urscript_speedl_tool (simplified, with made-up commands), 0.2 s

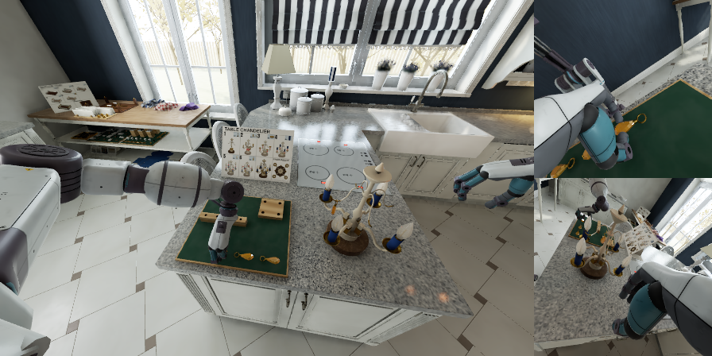R 678 417 399, 0 100 0, -82 1 57, 46, tips 21 25 153, 30 91 154, 6 92 154. L -171 667 354, 0 100 -1, 15 1 99, 10, tips 24 -35 133, 26 -78 135, 9 -54 81. Base. Head 13 40. Camera 697, 0 64 77, 100 0 0

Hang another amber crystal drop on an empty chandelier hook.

right: speedl(in_tool([0.000, 0.000, 0.000, 0.00, 0.00, 0.00]), a=5)
right: rq_move(156)
right: set_thumb([0.000, 0.000, 0.000])
right: set_index([0.000, 0.000, 0.000])
right: set_middle([0.000, 0.000, 0.000])
left: speedl(in_tool([0.001, 0.000, -0.109, 0.00, 0.00, 0.00]), a=5)
left: rq_move(239)
left: set_thumb([-0.001, 0.007, 0.007])
left: set_index([-0.002, -0.008, 0.006])
left: set_middle([0.000, -0.005, 0.012])
set_base([0.000, 0.000, 0.00])
set_head([0.00, 0.00])
